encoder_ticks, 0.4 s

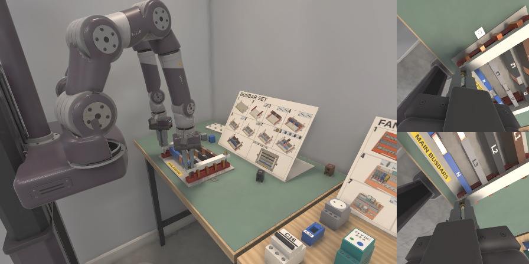R joints -17 21 41 105 0 12 -51, 358 -99 945, 1 0 -100, 92 -38 1, 12. L joints -9 33 20 121 -3 6 54, 360 145 944, 1 0 -100, 68 -74 1, 12. Torso joints 809. Base. Camera 33 -725 1361, 48 79 -38, 84 -53 -6
1858,2282,2519,3245,2051,2187,1466,12,1949,2425,2272,3422,2017,2112,2662,12,809,0,0,2048

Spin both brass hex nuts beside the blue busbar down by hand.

1858,2261,2549,3225,2039,2197,2084,7,1951,2459,2207,3465,2034,2097,2032,7,808,0,0,2048
